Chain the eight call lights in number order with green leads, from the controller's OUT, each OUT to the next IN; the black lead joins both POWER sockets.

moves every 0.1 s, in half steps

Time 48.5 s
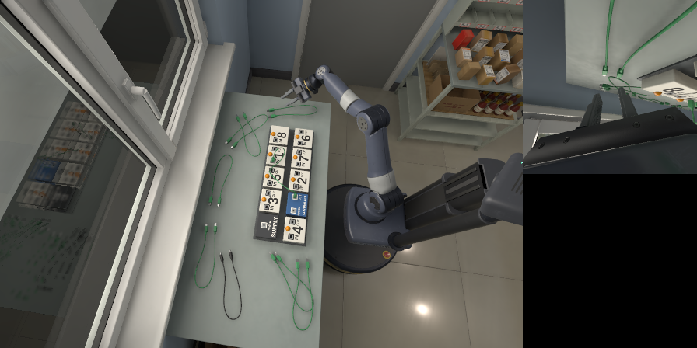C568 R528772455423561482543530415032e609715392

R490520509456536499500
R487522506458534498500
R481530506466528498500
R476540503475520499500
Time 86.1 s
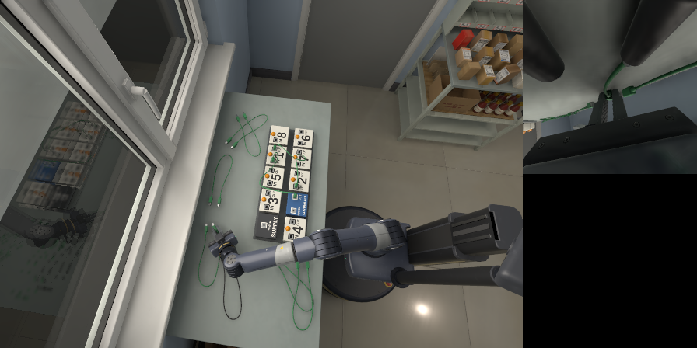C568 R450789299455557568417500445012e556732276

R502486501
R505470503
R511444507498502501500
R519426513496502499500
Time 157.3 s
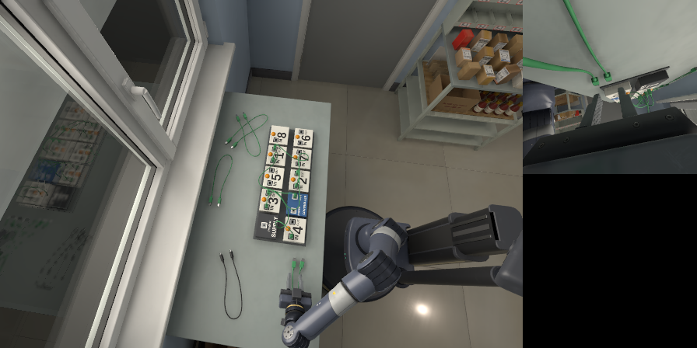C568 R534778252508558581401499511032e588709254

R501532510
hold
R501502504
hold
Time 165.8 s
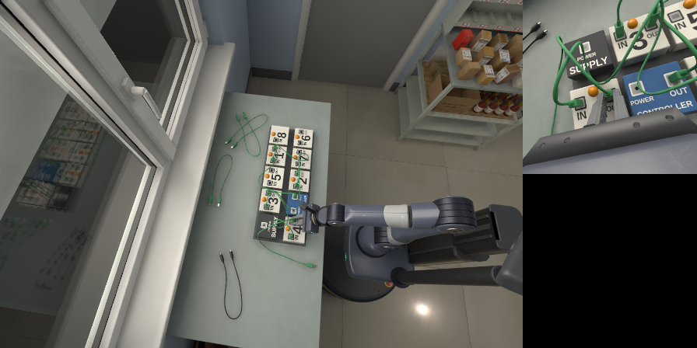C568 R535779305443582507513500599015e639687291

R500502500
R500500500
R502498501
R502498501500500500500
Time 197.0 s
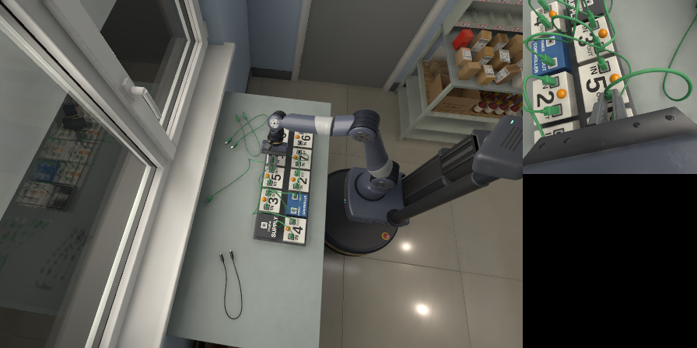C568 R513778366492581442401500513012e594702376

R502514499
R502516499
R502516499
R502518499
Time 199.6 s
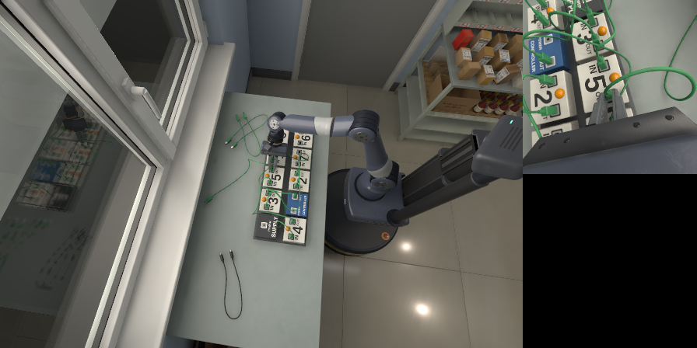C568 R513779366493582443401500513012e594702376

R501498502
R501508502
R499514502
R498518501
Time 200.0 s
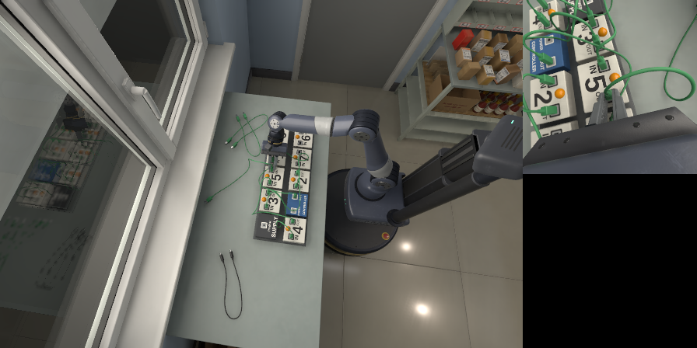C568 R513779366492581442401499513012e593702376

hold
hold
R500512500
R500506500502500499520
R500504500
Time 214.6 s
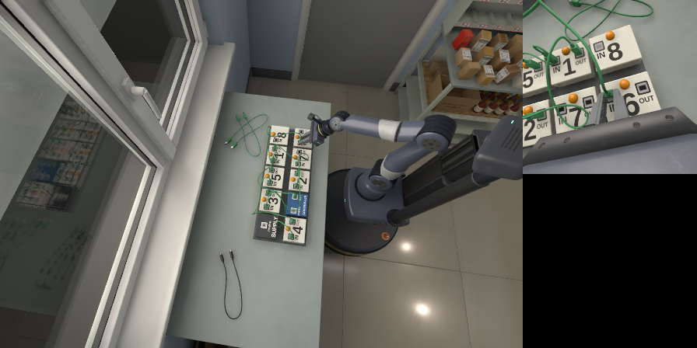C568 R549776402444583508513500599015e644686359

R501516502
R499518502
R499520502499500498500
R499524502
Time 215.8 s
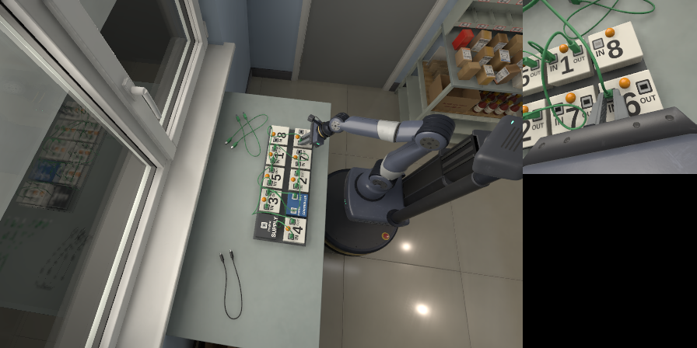C568 R549779402444582508513500599015e643687360

R499492502
R499490502
hold
hold
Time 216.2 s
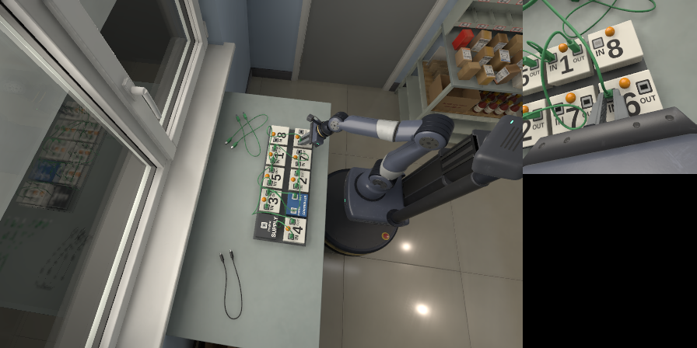C568 R549779402445583507513500599015e643686360

R501500502
R501508502
R501514502
R499518502
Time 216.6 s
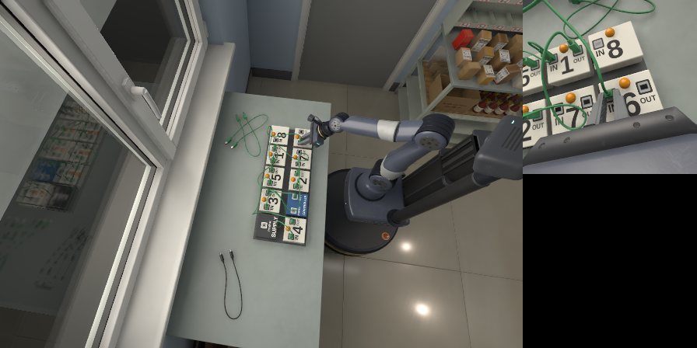C568 R549779402443582507513500599015e643686360

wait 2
R499512502
R499508502499500496517
R499504502
R499502502
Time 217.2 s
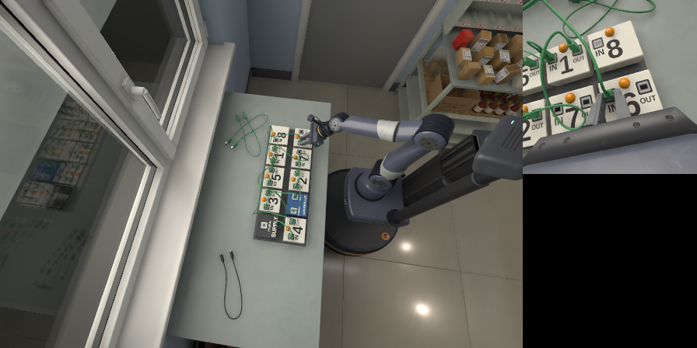C568 R549779402444583507513500599023e642686360

R500498500
R502496499
R508488498
R516478497
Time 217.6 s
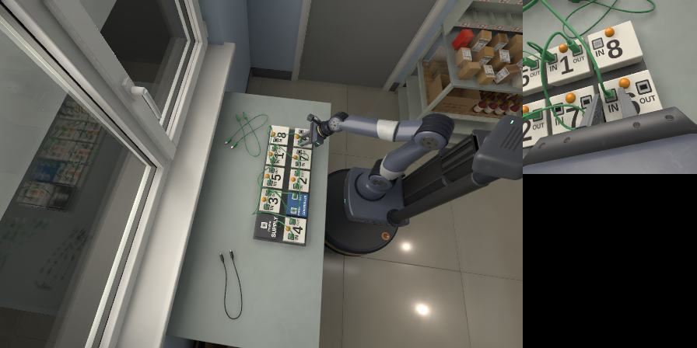C568 R549778402445583507513500599032e643686360

R526456496
R536434495
R543412496
R544400495
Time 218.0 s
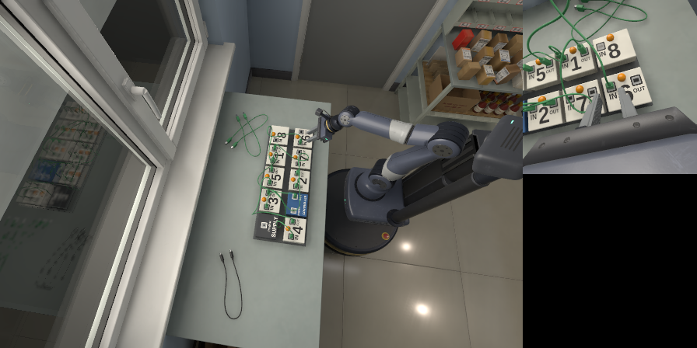C568 R556764401445583507513500599032e654688352

R538406495
R530418497
R518444499
R510466499
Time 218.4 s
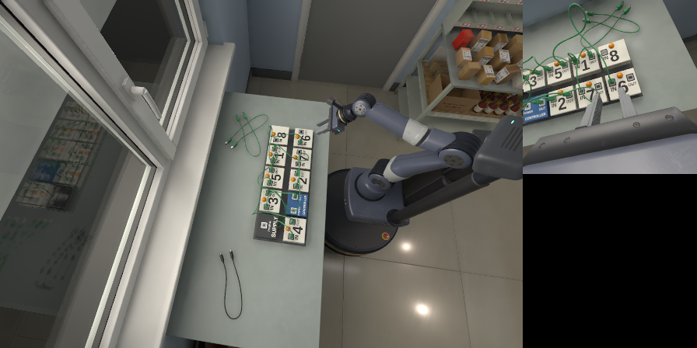C568 R563747400445583507513500599032e662690345

R502484499
R500496500
hold
hold
R487500504
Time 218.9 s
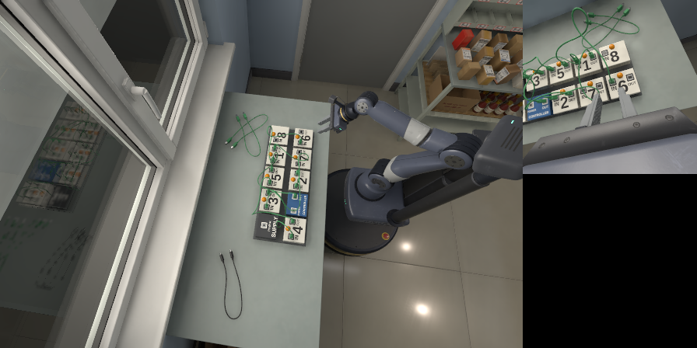C568 R564745400445583507513500599032e662690344

R471500507498502501500
R447502510491510498500
R428502511482518497500
R416502513472528496500
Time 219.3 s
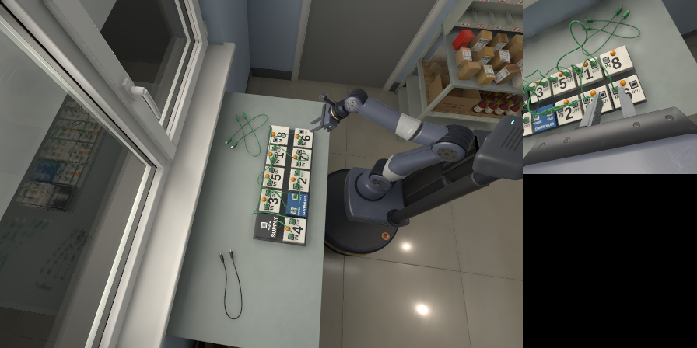C568 R553745402446584506520507598032e654688352

R418504512463538495500
R424504512460544493500
R430504511458544494500
R434502510458544494500
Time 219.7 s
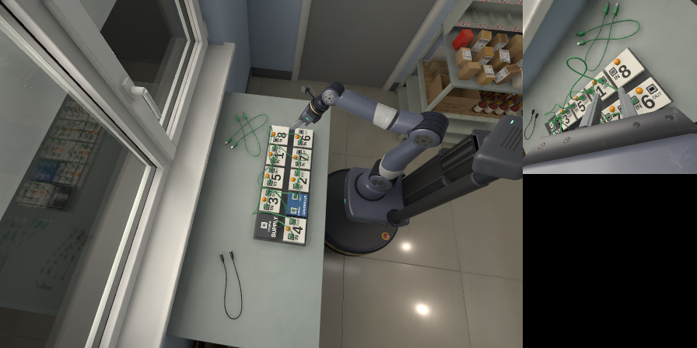C568 R536746405451587497549531581032e637687364

R434504510458546494500
R435504511458546494500
R433506512457544494500
R435506511458544494500
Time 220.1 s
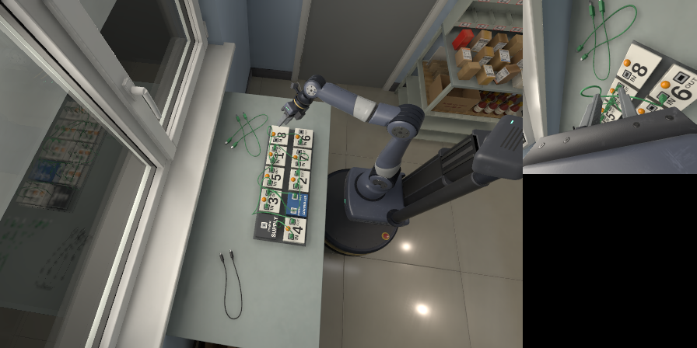C568 R521747407453587485574548547032e621690373

R436508509458544494500
R436508509459544496500
R436512511459544496500
R436512511458544494500
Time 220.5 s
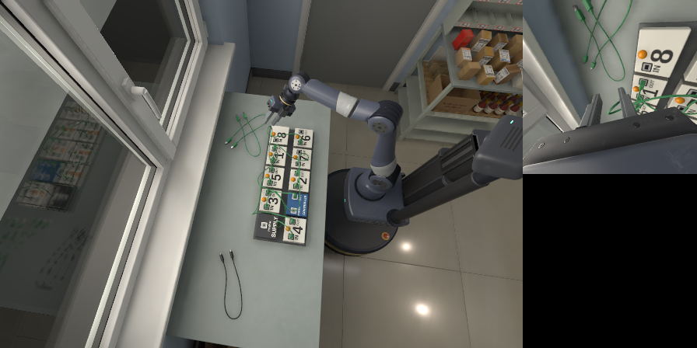C568 R507749409451583475586552504032e608695381

R436514511458544494500
R438518508458544494500
R438520508458546494500
R440524510458544494500
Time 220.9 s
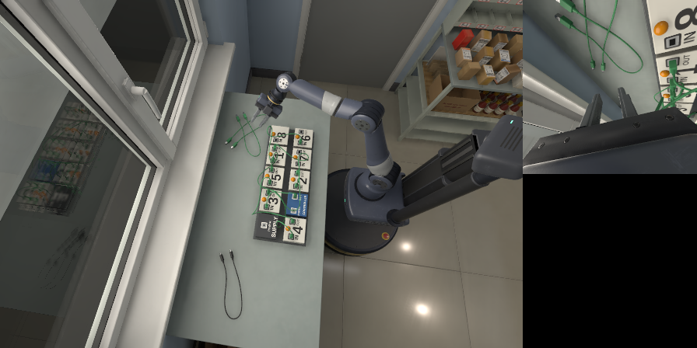C568 R493753411446577467582541460032e597703388

R444528509459544496500
R446534508459544496500
R447540505460544493500
R442558507460544493500
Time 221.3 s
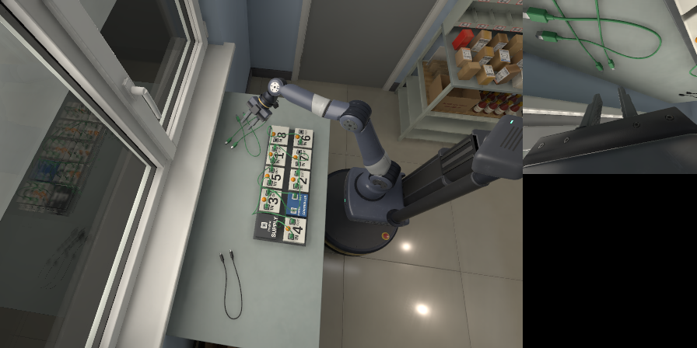C568 R480761413438569464564519426032e589710392

R439570506463540495500
R447574504474528497500
R460570498487514500500
R474554495496506499500
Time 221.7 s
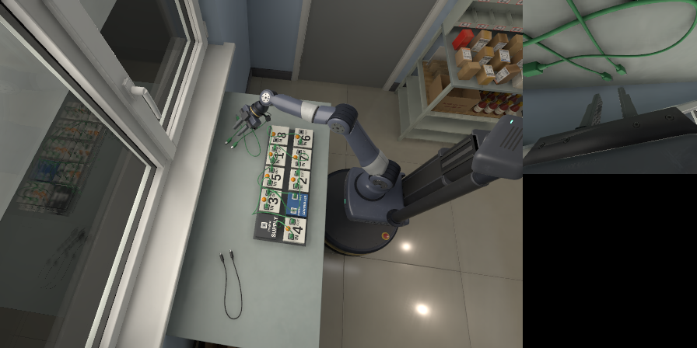C568 R468777413432564464547501412032e581720395

R486532496
R495510497501500502500
hold
R502498499
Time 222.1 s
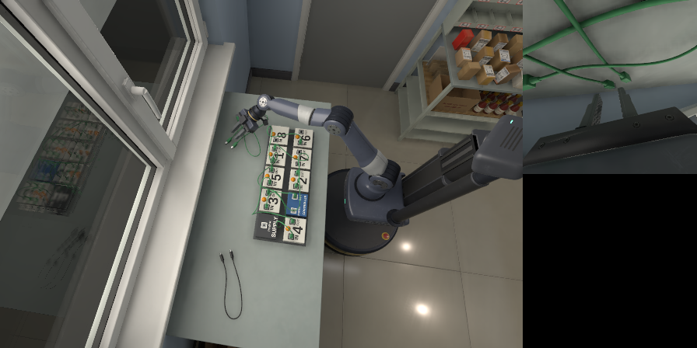C568 R466782413432564464546500411032e579722395

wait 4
R504496499
hold
hold
hold
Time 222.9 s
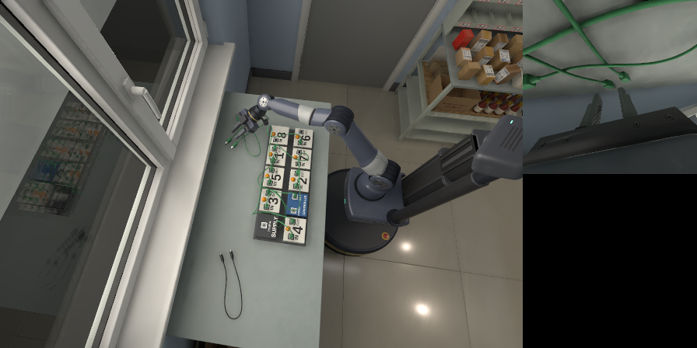C568 R467781412432564465546500411032e579722395

R495500497501502504500
R490502495504502505500
R483508493504502505500
R480512489502502506500
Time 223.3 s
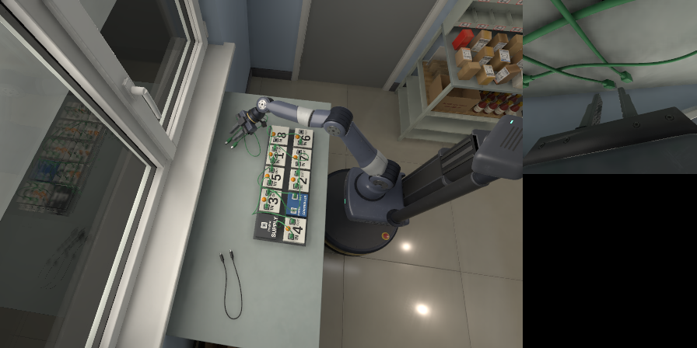C568 R463783411429562467545504411032e578722394

R480516489502502506500
R483520491
R486522494
R491518497
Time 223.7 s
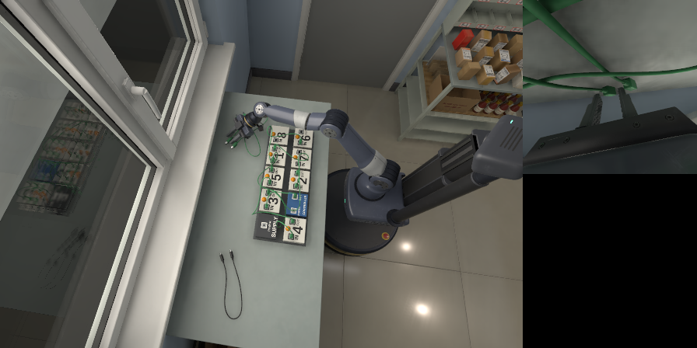C568 R460788409428561467545505411032e575726394

R498510499
R500508500
R500504500
hold
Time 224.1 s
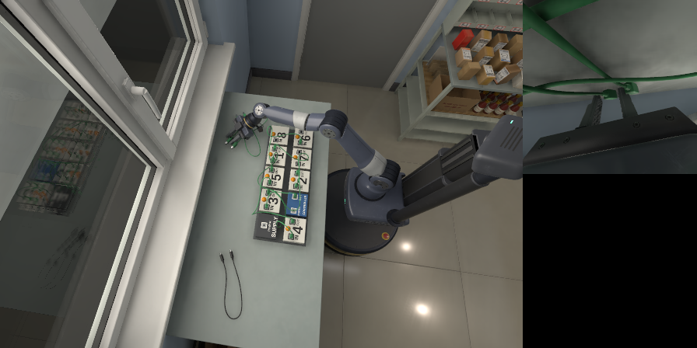C568 R459789409428561467545505411032e574727394

R500502500500500500468
hold
hold
R501500502
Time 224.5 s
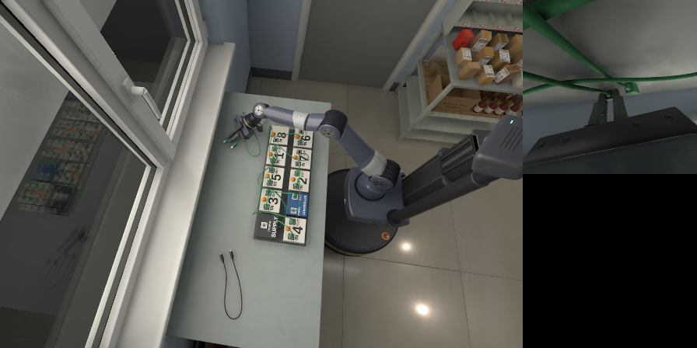C568 R459789409428561467545505411012e574727394

R502500499
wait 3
R502488501502500501500
R503474503503500503500
R506450507504502505500
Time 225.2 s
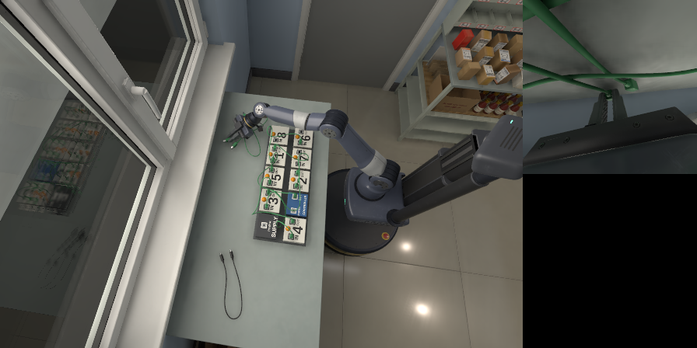C568 R459787410427561468545506411012e575726394

R512430513505502509500
R520406525515500514500
R526394536524498518500
R529392541535494521500
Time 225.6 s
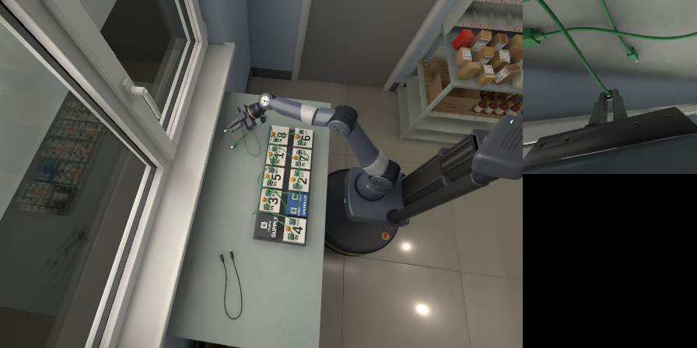C568 R463768415421556474543520412012e582716392

R532392543545492524500
R532392545551492524500
R532392543553492522500
R529394541553492522500
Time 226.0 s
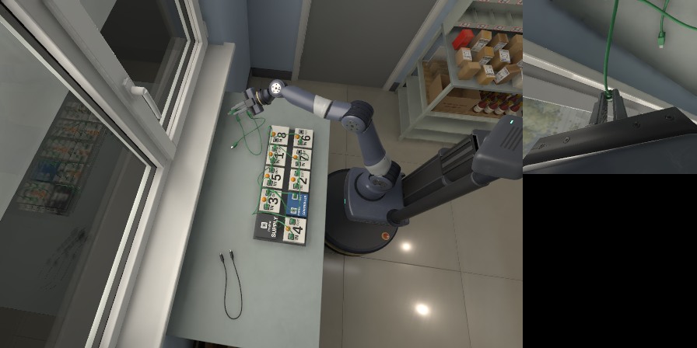C568 R469745424413549488542557429012e593706390

R528394537554494521500
R524394532554494519500
R524396530553494517500
R521394529556496519500
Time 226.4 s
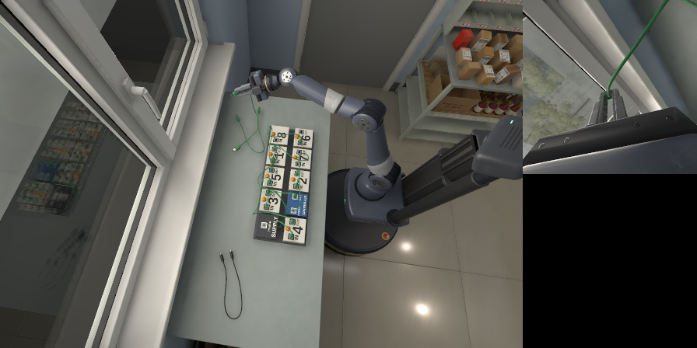C568 R474723432407537501534585460012e601701387

R520392525556498519500
R514394519555498517500
R510396514553498515500
R506408507546498513500
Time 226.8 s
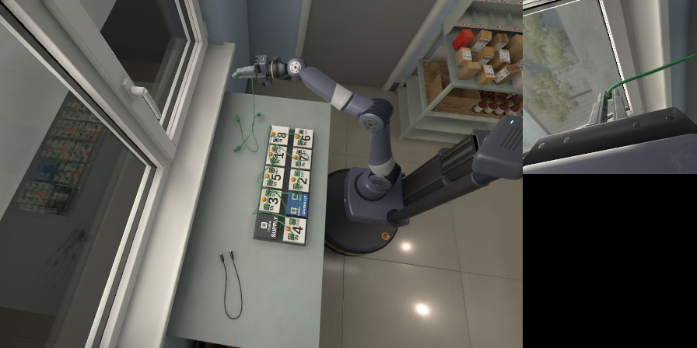C568 R477700437403523511523597499012e605698385

R504420501536498514500
R502444499522500510500
R502464499512500507500
R502484499
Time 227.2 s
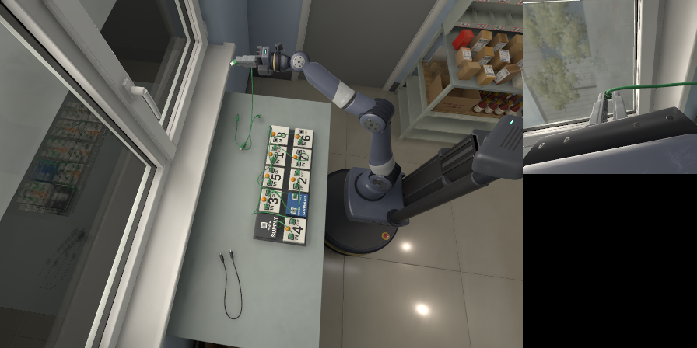C568 R478687437402513514516597518012e605698385

R502494499502500501500
hold
hold
R502500499
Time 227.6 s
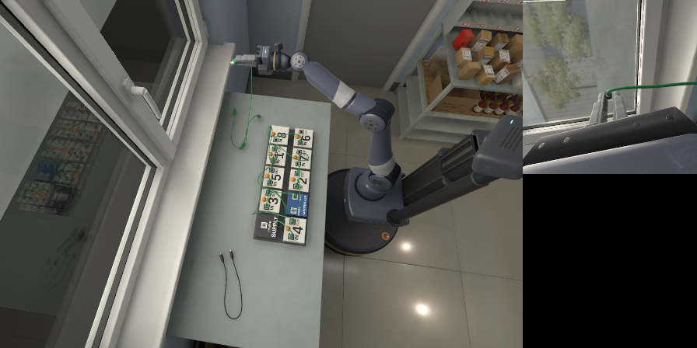C568 R478687437402512514515597520012e605698384

hold
R502500499
hold
R502500499
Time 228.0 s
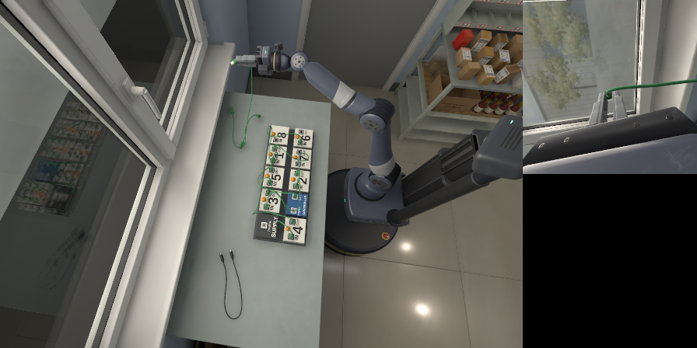C568 R478687437402512514515597519012e605698384

hold
hold
hold
hold
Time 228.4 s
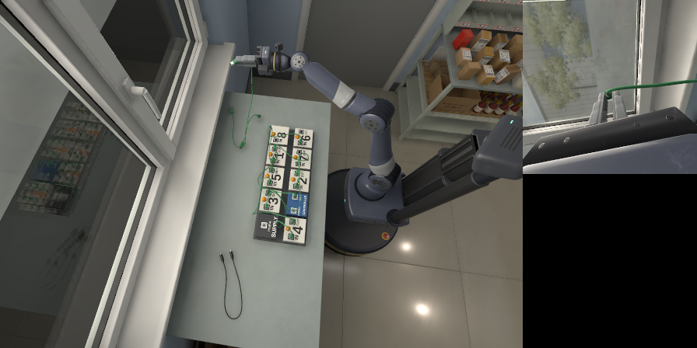C568 R478687437402512514515597519012e605698384

R502492499e500494500
R502482499e500484500
R502472499e500472500
R502462499e500462500
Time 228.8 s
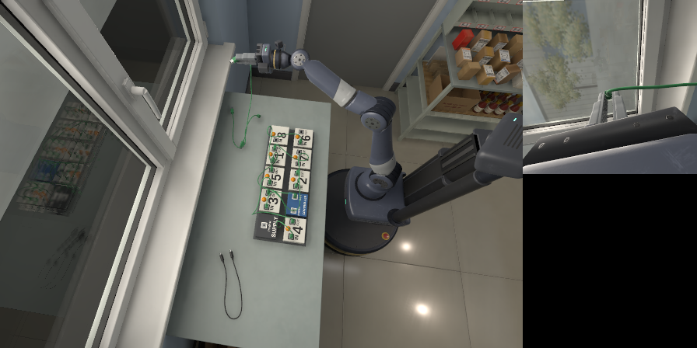C568 R478684437402512514515597519012e605695384

R502454499e498458501
R502446499e496460501
R502450499e498460501
R502456499e500460500
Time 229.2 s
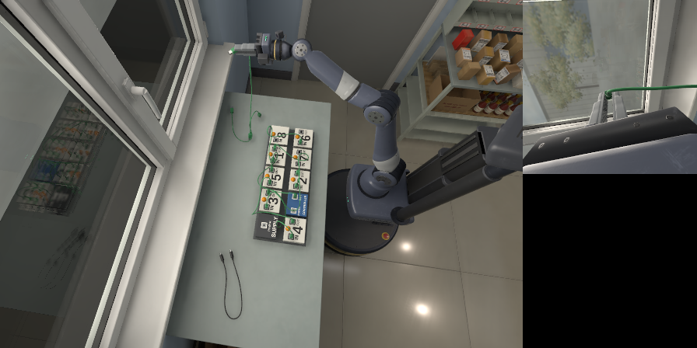C568 R478673437402513514515597519012e605686385

R502458499e500460500
R502456499e500460500
R502458499e500460500
R502458499e500460500
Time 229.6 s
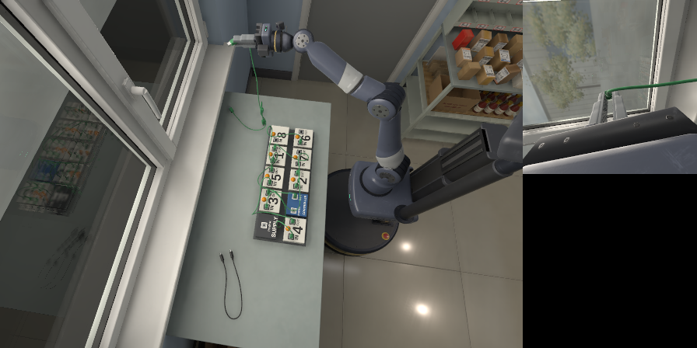C568 R477664437402512514515597519012e605677385

R502460499e500460500
R502458499e500460500
R502456499e500460500
R502460499e502458499
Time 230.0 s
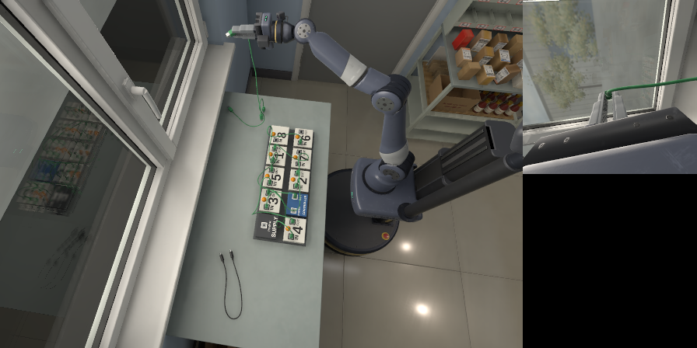C568 R477655437402512514515597519012e605668385

R502458501e502456499
R504456501e500456500
R504456499e500458500
R502458499e500460500
